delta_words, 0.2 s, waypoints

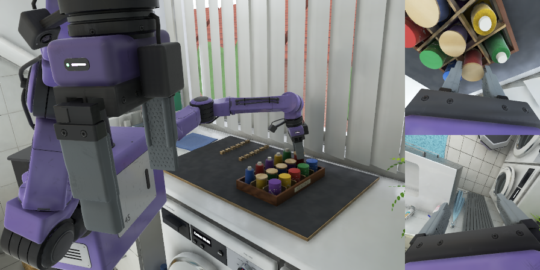R -66 128 255, 0 100 0, 32 0 95, 94. L 345 527 1204, 17 99 -1, 8 0 100, 41. Base. Camera 622, -2 33 94, 100 7 0

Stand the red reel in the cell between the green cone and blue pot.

R right 0 L down 16 tipaway 0 close 10 B500500500
